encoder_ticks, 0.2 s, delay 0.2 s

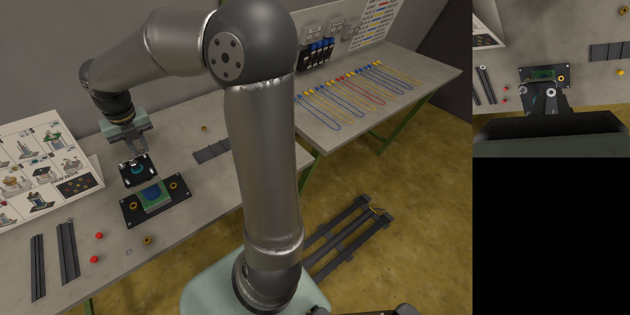R joints 20 18 46 104 -15 63 30, 482 139 222, 0 0 -100, 1 -100 0, 19. Torso joints 533. Base. Camera -3 110 678, 53 -33 -78, -53 -85 0
2280,2258,2568,3236,1882,2766,2389,19,533,0,0,2048

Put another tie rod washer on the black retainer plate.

2273,2269,2561,3248,1872,2746,2397,16,533,0,0,2048
